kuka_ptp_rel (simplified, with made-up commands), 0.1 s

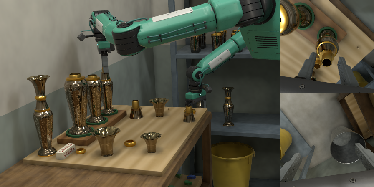R joints 64 27 -105 82 -112 62 -116, 561 -127 746, 0 0 -100, 0 100 0, 110. L joints 73 46 -67 81 76 -98 -97, 678 350 1056, 0 0 -100, 78 -62 0, 45. Torso joints 739. Base. Camera -692 1599 1394, 67 -71 -24, -74 -67 -6

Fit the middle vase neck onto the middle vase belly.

L: PTP_REL {A1 0.42, A2 0.15, A3 0.24, A4 0.24, A5 0.25, A6 -0.62, A7 0.07}
